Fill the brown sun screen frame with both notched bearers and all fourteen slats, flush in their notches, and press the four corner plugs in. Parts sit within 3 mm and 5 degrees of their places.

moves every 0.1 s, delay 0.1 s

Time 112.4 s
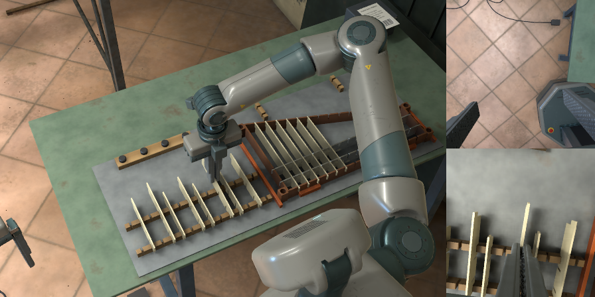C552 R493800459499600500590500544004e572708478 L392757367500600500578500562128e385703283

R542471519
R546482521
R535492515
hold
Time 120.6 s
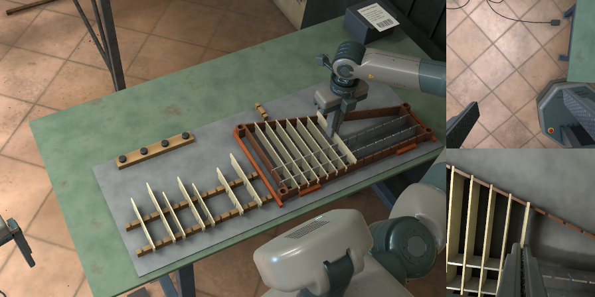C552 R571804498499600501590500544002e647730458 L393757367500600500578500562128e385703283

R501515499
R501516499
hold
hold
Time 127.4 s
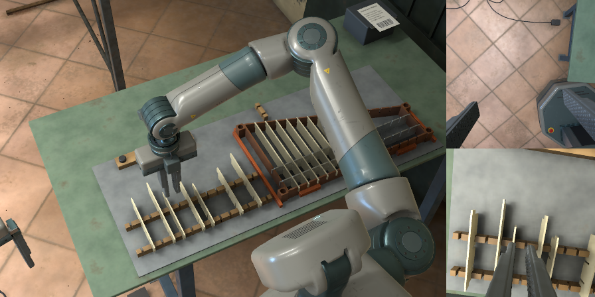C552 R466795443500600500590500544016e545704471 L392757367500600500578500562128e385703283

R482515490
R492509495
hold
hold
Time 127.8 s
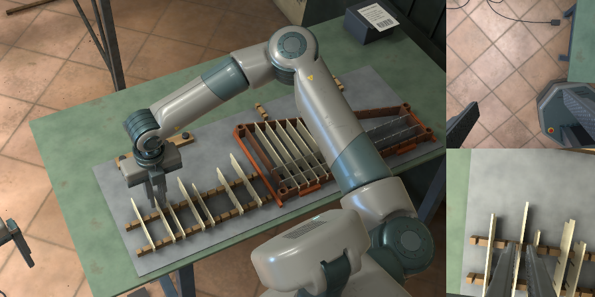C552 R459799439500600500590500544016e536707469 L392757367500600500578500562128e385703283

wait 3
R502499500
R503499500
hold
hold
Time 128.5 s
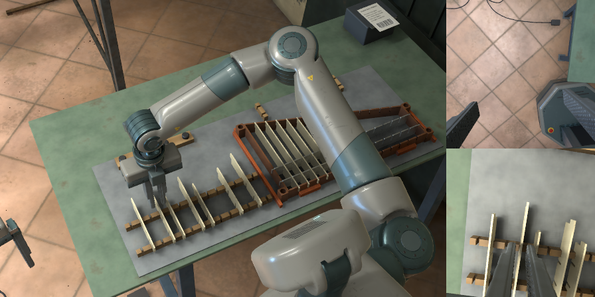C552 R459799439500600500590501544016e536707469 L392757367500600500578500562128e385703283

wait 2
R501504500
R501509501
R501516501
R501519500
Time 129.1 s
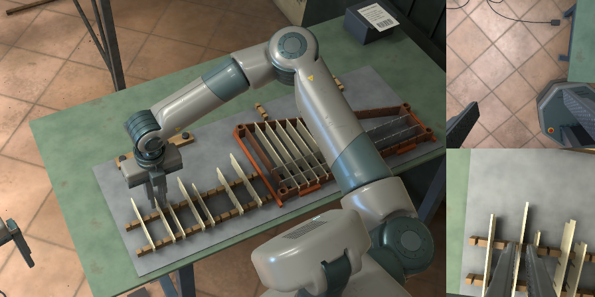C552 R459800440500600500590501544016e536708469 L392757367500600500578500562128e385703283

R501516500
R502511500
R502506500
hold
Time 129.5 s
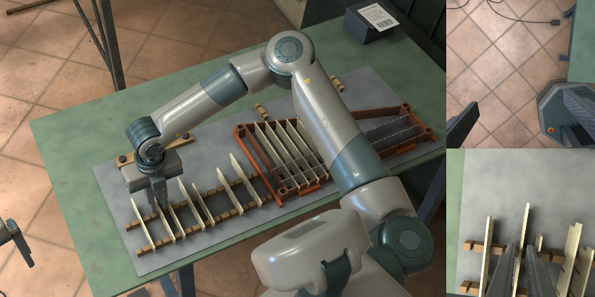C552 R459806440500600500590500544016e535711470 L392757367500600500578500562128e385703283

hold
R501499500500500500484
hold
hold
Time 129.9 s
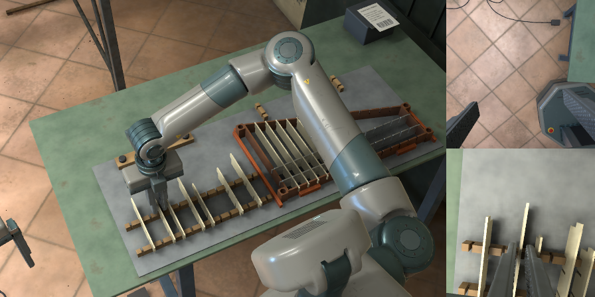C552 R459807440500600500590501544003e535711470 L392757367500600500578500562128e385703283

hold
R501498499
R501492499
R501484499
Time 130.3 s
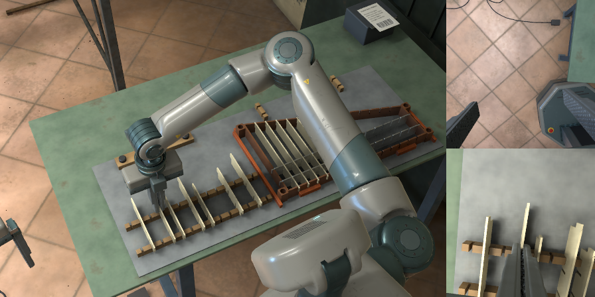C552 R459807440500600500590500544002e534711470 L392757367500600500578500562128e385703283

R501471500
R504461501
R515457507
R531459513e534476505
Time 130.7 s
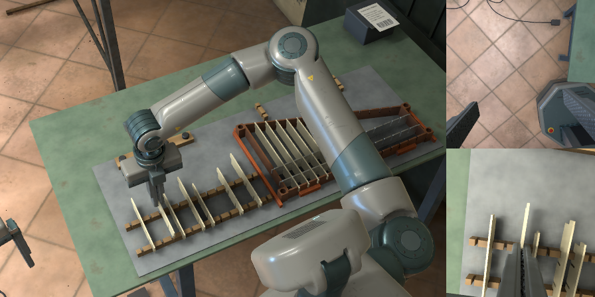C552 R459798440499600500590501544002e536708469 L392757367500600500578500562128e385703283

R547470522
R560482527
R566492531
R569496532
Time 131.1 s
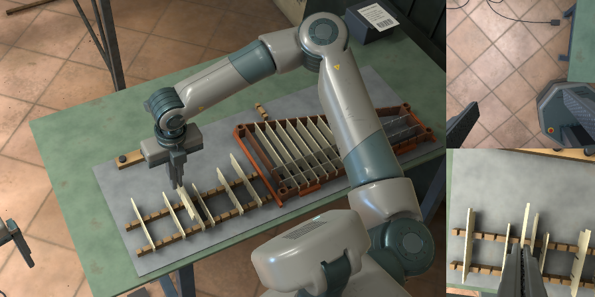C552 R471789446499600500590501544002e550701472 L392757367500600500578500562128e385703283

R569498532
R570499532e572506507
R570499532
R570499533
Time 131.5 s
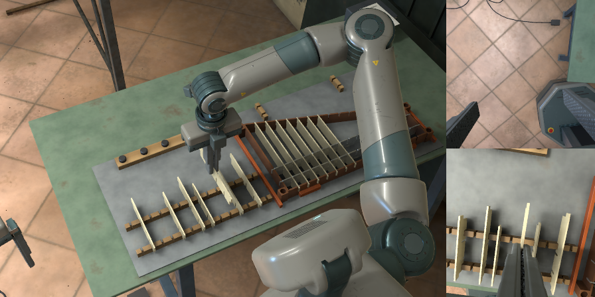C552 R495789458499600500590501544002e573703477 L392757367500600500578500562128e385703283

R570499532
R570500532
R570500532e571517489
R569500532e569517485
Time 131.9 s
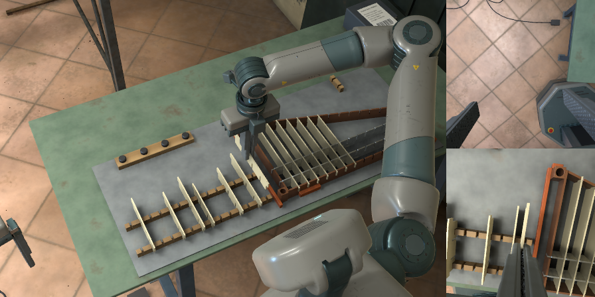C552 R516789468499600500590501544002e598707476 L393757367500600500578500562128e385703283

R569499532
R569499532
R569499532
R570499533
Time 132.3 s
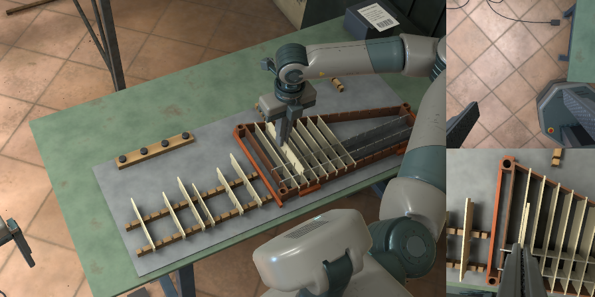C552 R538788479499600500590501544002e620713471 L393757367500600500578500562128e385703283

R570500532e552525474
R569500532e548524473
R568502532
R564505530
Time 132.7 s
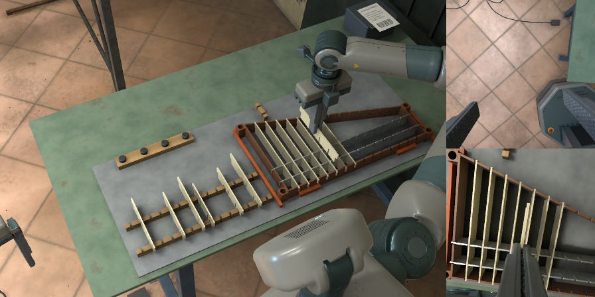C552 R559789490499600500590501544002e639722463 L393757367500600500578500562128e385703283

R555512526
R543518520
R527521512
R515519506
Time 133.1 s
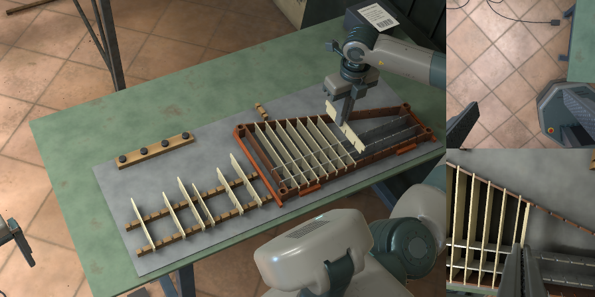C552 R576793498499600499590501544002e649730456 L393757367500600500578500562128e385703283

R506513502
hold
hold
hold
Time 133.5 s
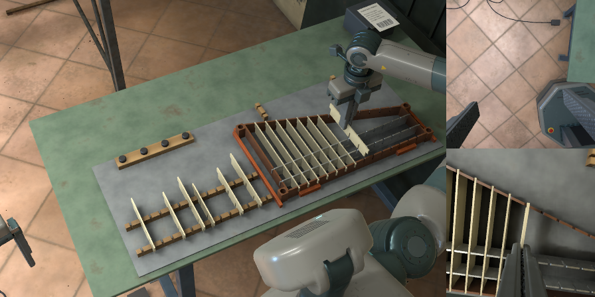C552 R579797499500600500590500544002e651732454 L393757367500600500578500562128e385703283

hold
hold
hold
R499498498
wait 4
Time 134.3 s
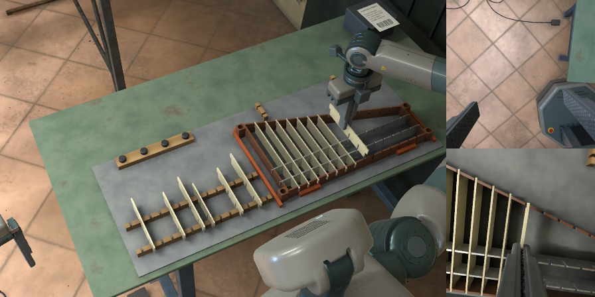C552 R578797499500600500590500544002e651732454 L393757367500600500578500562128e385703283

R499500499
R499502499
R499503499
R500505499
R500507499
R500510499
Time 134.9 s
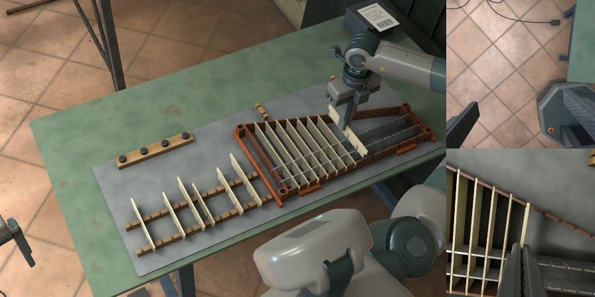C552 R578798499500600500590500544002e651732455 L393757367500600500578500562128e385703283

R500511499
R500511499
R500509499
R500508499
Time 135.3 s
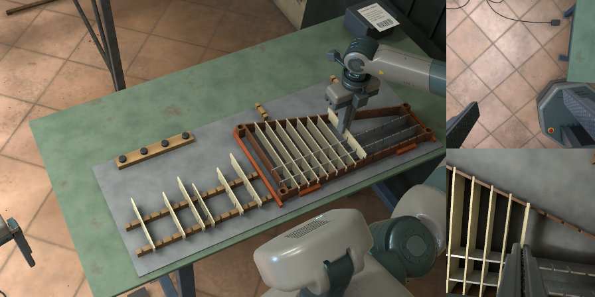C552 R578802499500600500590500544002e651733455 L393757367500600500578500562128e385703283

R501508499
R501510499
R501513499
R501515499
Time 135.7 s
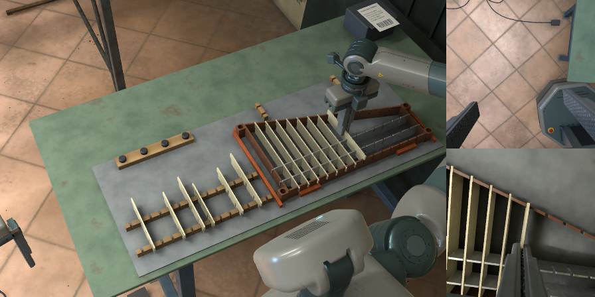C552 R578803499500600500590500544002e651733455 L393757367500600500578500562128e385703283

R501516499
hold
hold
hold
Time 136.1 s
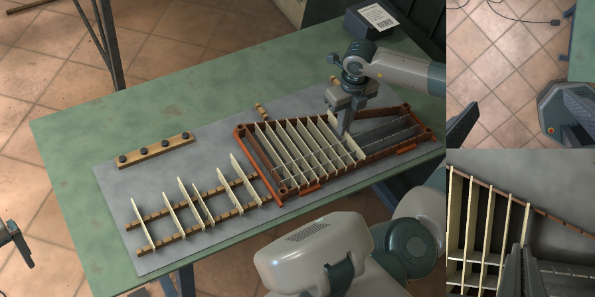C552 R578803499500600500590500544002e650732455 L393757366500600500578500562128e385703284

R501506499
R500497499500500500500
R500490499
R499483499
R499478499
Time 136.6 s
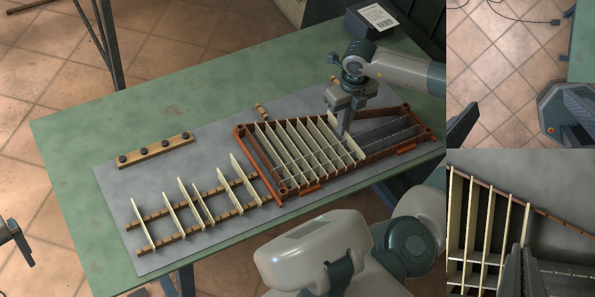C552 R578803499500600500590500544002e650733455 L393757367500600500578500562128e385703283

R499478499
R500484499
hold
hold
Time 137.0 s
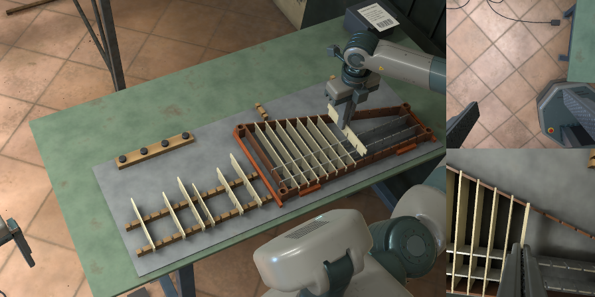C552 R577797499500600500590500544002e650732455 L393757367500600500578500562128e385703283

hold
hold
R502499499
R503500499
R503501499
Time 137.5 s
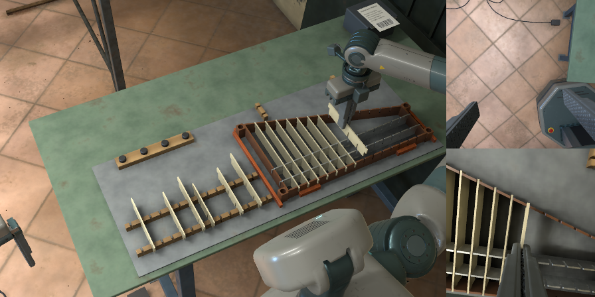C552 R578797499500600500590500544002e650732455 L393757367500600500578500562128e385703283

R502503499
R500504499
R500505499
R500508499
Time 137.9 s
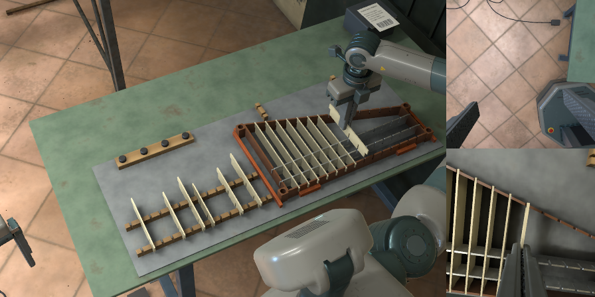C552 R578798499500600500590500544002e651732455 L393757367500600500578500562128e385703283

R500510499
R500511499
R500510499
R501509499
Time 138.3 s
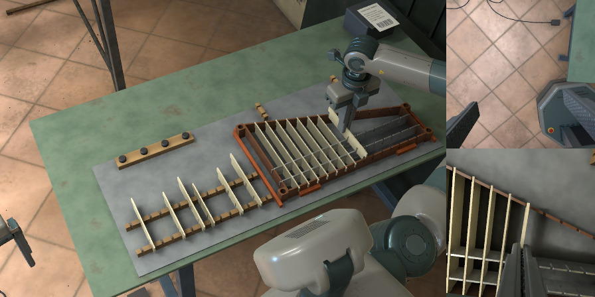C552 R578801499500600500590500544002e651733455 L393757367500600500578500562128e385703283

R500508499
R500509499
R500510499e497497501
R500510499
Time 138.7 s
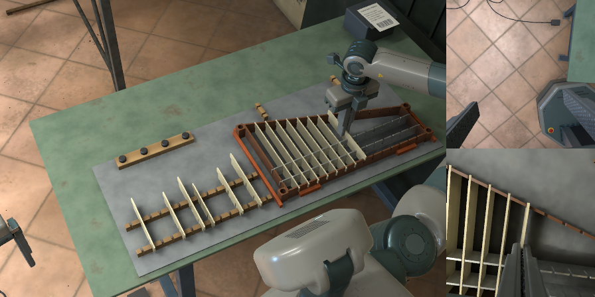C552 R578804499500600500590500544002e651733455 L393757367500600500578500562128e385703283

R500509499
hold
hold
hold
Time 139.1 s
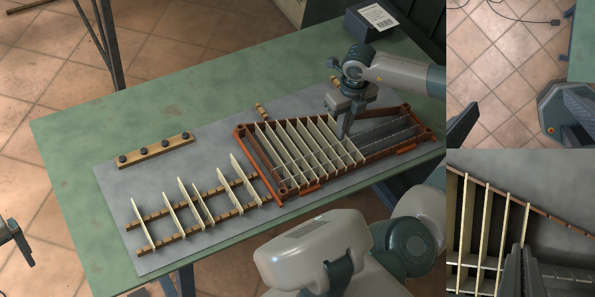C552 R578807499500600500590500544002e651733455 L393757367500600500578500562128e385703283

hold
R500499499500500500514
hold
hold
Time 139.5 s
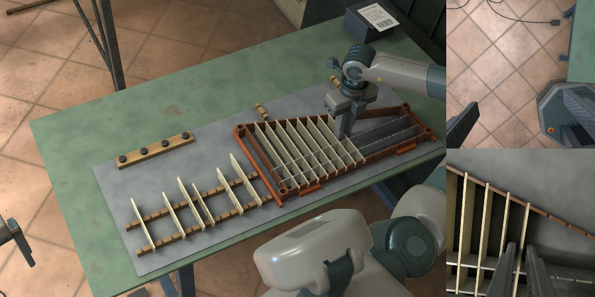C552 R578807499500600500590500544016e651733455 L393757367500600500578500562128e385703283

hold
R501497499
R501488499
R499477498
R490467494
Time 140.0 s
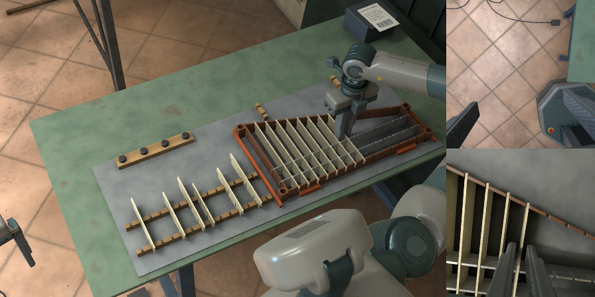C552 R578806499500600500590500544016e651733455 L393757367500600500578500562128e385703283

R478463488
R462468480
R449478473
R441487468e462472526
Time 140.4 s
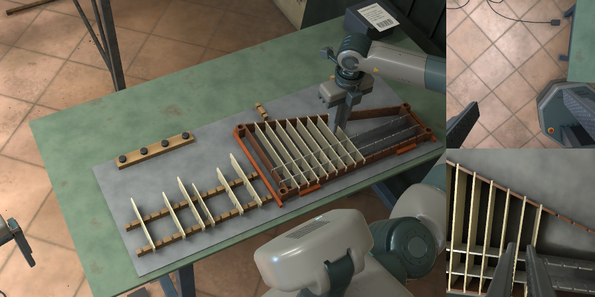C552 R571796496500600501590500544016e648730457 L393757367500600500578500562128e385703283

R438494466
R437497466
R437499466
R436499466e444475526
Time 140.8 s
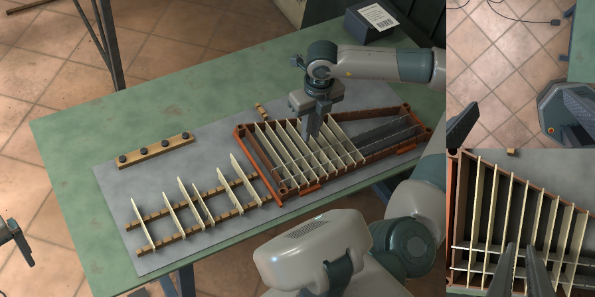C552 R551794485501600501590499544016e636721465 L393757367500600500578500562128e385703283

R436500465e441475524
R436499465
R437500465
R439503467
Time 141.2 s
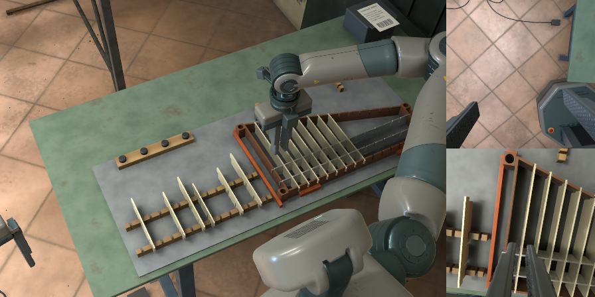C552 R531794475501600500590499544016e617713473 L393757367500600500578500562128e385703283

R444507470e439489514
R456513476e448494510
R468517482
R482514489
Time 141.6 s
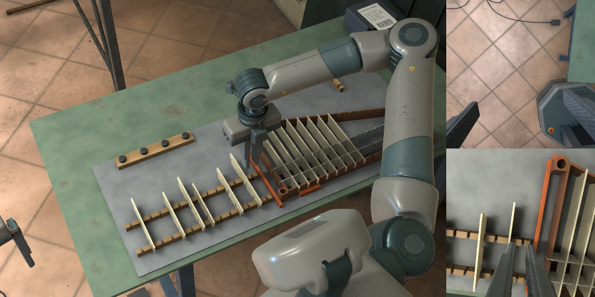C552 R514796466501600500590499544016e597709477 L392757367500600500578500562128e385703283

hold
R498503498
hold
R501500499500501501500
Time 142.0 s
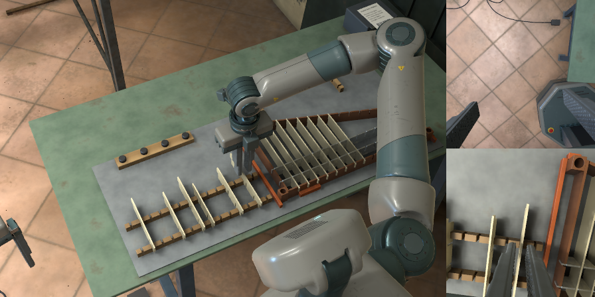C552 R511799464500600500590499544016e592710478 L393757367500600500578500562128e385703283

hold
hold
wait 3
R502499500
hold
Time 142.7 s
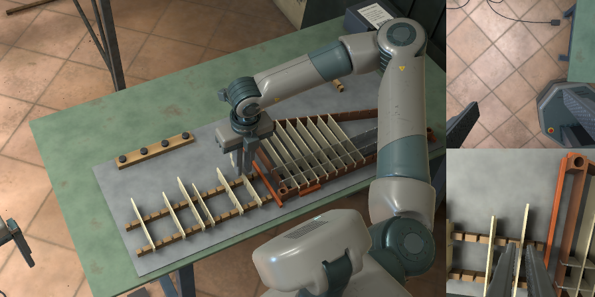C552 R511800464500600500590500544016e592710478 L393757367500600500578500562128e385703283

hold
hold
R501500500
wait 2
R501504500
R501508499500499500500
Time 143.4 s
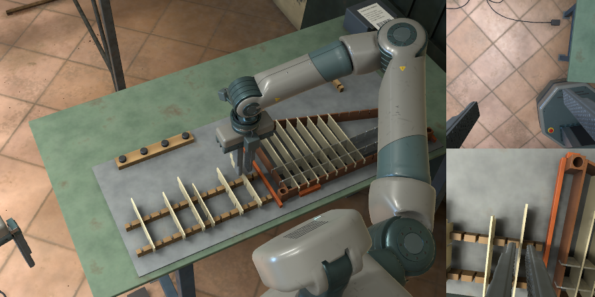C552 R511800464500600500590500544016e592710478 L392757367500600500578500562128e385703283

R501515499
R501518499
R501516500
R501511500
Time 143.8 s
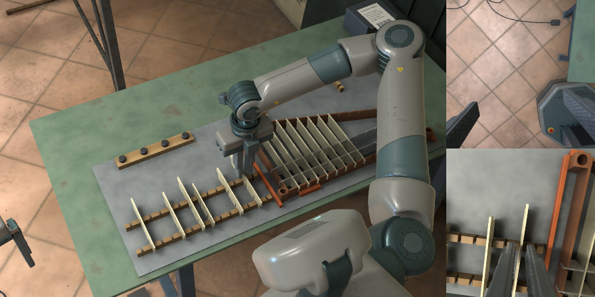C552 R511804464500600500590500544016e592712479 L393757367500600500578500562128e385703283

R501506499
hold
hold
R501499500500500500484
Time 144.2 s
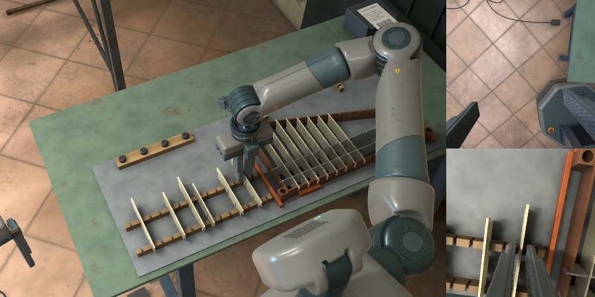C552 R511807464500600500590500544016e591714479 L393757367500600500578500562128e385703283

R501499500
hold
hold
R501498499
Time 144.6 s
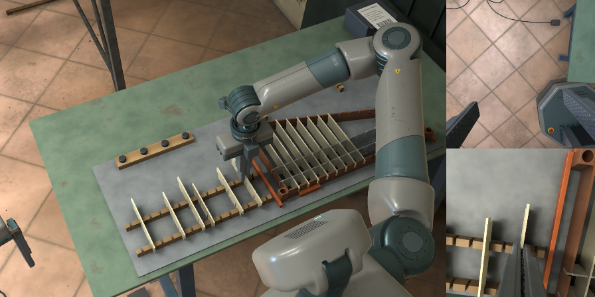C552 R511807464500600500590500544002e591714479 L393757367500600500578500562128e385703283

R500493499
R500484499
R500472500
R503461501e507480494
R515457506
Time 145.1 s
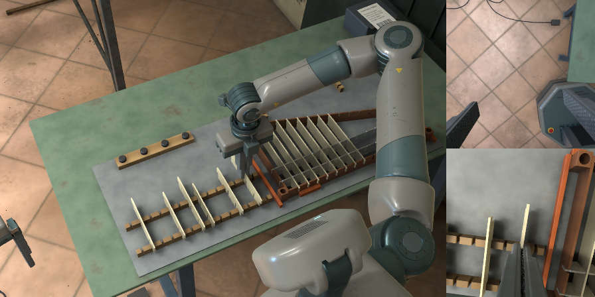C552 R511803464500600500590500544002e592712479 L392757367500600500578500562128e385703283

R529459513
R545470521
R557482526
R564492530
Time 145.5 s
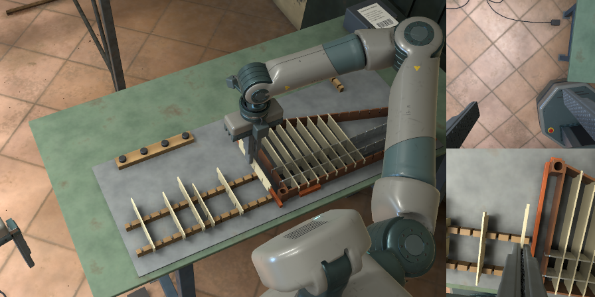C552 R518790467500600500590500544002e602708476 L392757367500600500578500562128e385703283

R567497531e565521481
R568499531e562522478
R568499531e558523476
R568499531e555524474
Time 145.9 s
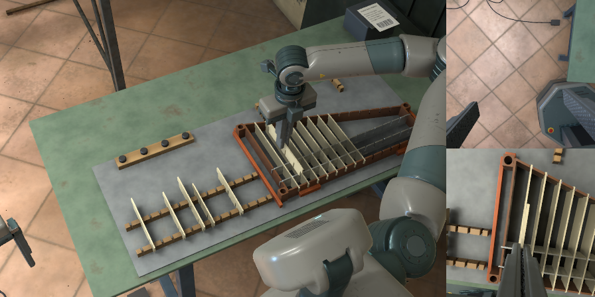C552 R538789477499600500590501544002e623714470 L393757367500600500578500562128e385703283

R567499531
R567500532
R567500532
R567502531
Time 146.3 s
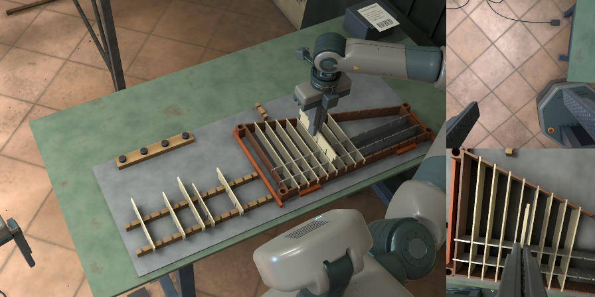C552 R559788488499600500590501545002e640722462 L393757367500600500578500562128e385703283

R564506530
R554513525
R542519519
R527521512
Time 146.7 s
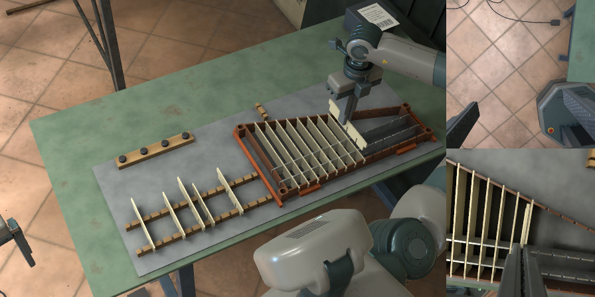C552 R579790498499600500590501544002e652731454 L393757367500600500578500562128e385703283

R514519506
R506512502
hold
R501502499
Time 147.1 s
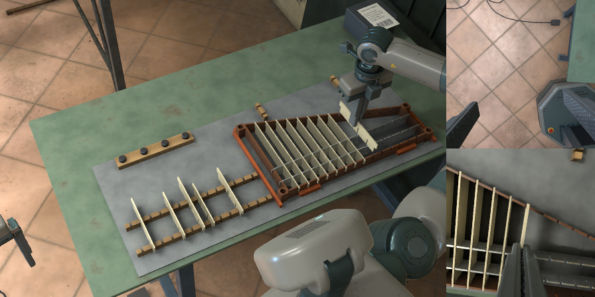C552 R585797501500600500590500544002e654734451 L393757367500600500578500562128e385703283

hold
R500499499
hold
hold
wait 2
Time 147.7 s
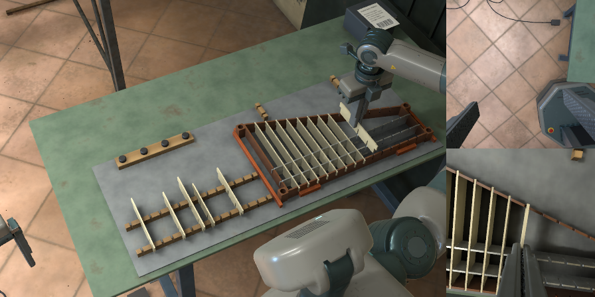C552 R585797501500600500590500544002e655735451 L393757367500600500578500562128e385703283

R499498499
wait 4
R500500498
R500501497
R500503497
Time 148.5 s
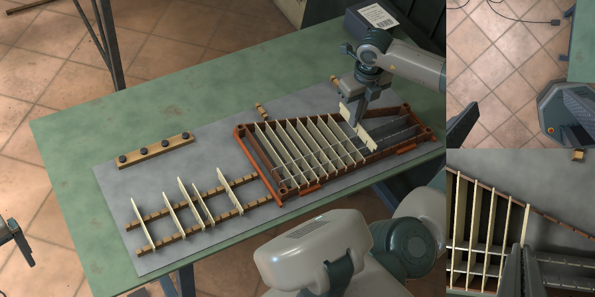C552 R585797501500600500590500544002e654734451 L393757367500600500578500562128e385703283

R500505498
R500508499
R500510499500500501500
R500511499
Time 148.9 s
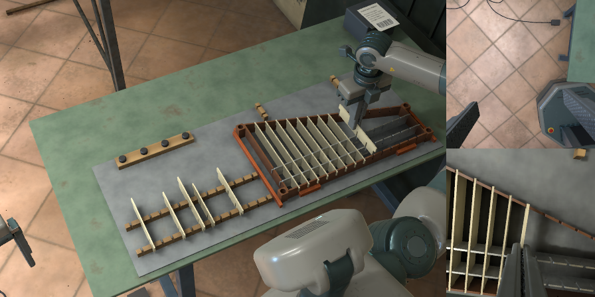C552 R585799501500600500590500544002e654735451 L393757367500600500578500562128e385703283

R500510499
R500508499
R500507499
R500509499
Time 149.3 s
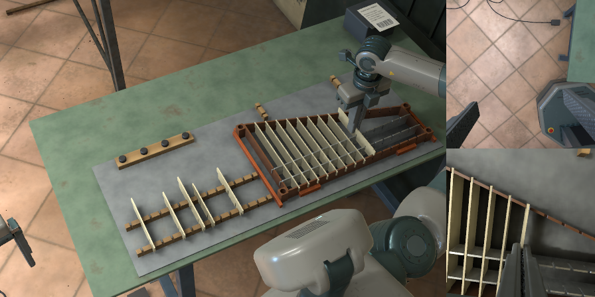C552 R585803501499600500590501544002e655736451 L393757367500600500578500562128e385703283

R500510499
R500511498
R500509499
hold
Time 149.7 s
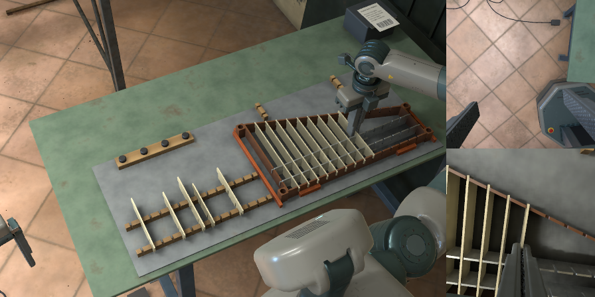C552 R585806501499600500590501544002e655736451 L393757367500600500578500562128e385703283

hold
hold
hold
R500499499500500500514
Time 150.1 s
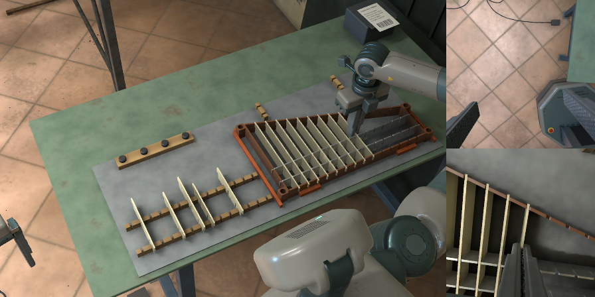C552 R585808501499600500590501544002e655736451 L393757367500600500578500562128e385703283

hold
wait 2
R500498499
R500488499
R498477498
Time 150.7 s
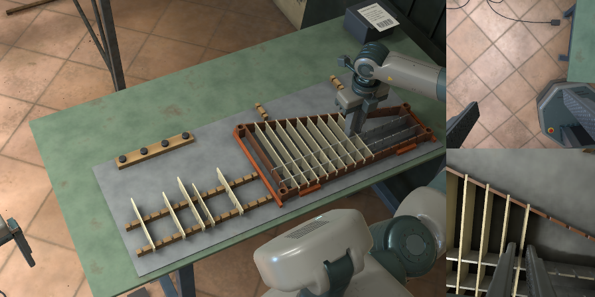C552 R585808501499600500590501544016e655736451 L393757367500600500578500562128e385703283

R490466494
R478462488
R462468480e481478516
R449478474
